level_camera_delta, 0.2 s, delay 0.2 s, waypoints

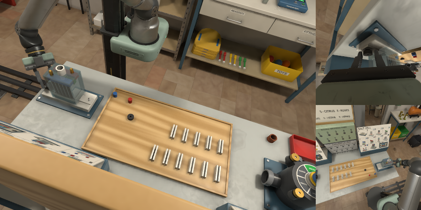R -373 703 570, 33 73 -60, 87 1 49, 36. Base. Camera 757, 10 81 58, 99 -13 0

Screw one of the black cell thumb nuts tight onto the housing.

R500500500500402500500 B499500500
